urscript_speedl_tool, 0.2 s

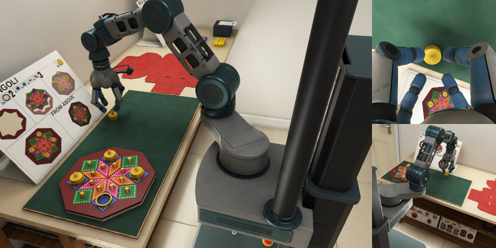R -317 589 950, 1 100 -1, -61 0 -79, 46, tips 0 -33 157, 32 0 157, 0 33 157, -33 0 158. Base. Camera 665, -2 59 81, 100 4 0

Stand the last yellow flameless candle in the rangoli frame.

speedl(in_tool([-0.004, -0.002, 0.002, 0.00, 0.00, 0.00]), a=5)
rq_move(181)
set_thumb([0.000, 0.000, 0.000])
set_index([0.000, 0.000, 0.000])
set_middle([0.000, 0.000, 0.000])
set_ring([0.000, 0.000, 0.000])
set_base([0.000, 0.000, 0.00])
